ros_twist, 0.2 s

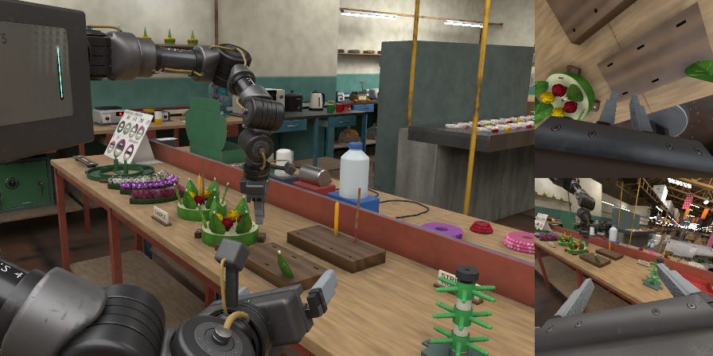R 642 -182 1123, 11 99 -7, 93 -8 35, 110. L 421 459 1003, -1 24 -97, 17 -96 -24, 22. Camera 771 -732 1397, -26 94 -23, 96 27 1

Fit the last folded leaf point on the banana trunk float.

right_twist: {linear: {x: 0.000, y: -0.001, z: 0.000}, angular: {x: 0.00, y: 0.00, z: 0.00}}
right_gripper: {position: 0.110}
left_twist: {linear: {x: 0.105, y: -0.188, z: -0.009}, angular: {x: 0.16, y: -0.07, z: -1.14}}
left_gripper: {position: 0.022}
